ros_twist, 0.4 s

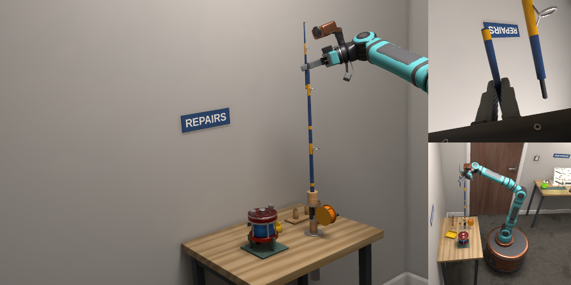R 618 117 621, 53 80 -27, -83 55 0, 7. Base. Camera -817 1087 722, 90 -37 -20, -40 -92 -8

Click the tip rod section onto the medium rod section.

twist: {linear: {x: -0.073, y: 0.037, z: 0.190}, angular: {x: 0.00, y: 0.00, z: 0.00}}
gripper: {position: 0.000}
cmd_vel: {linear: {x: 0.000, y: 0.000}, angular: {z: 0.000}}
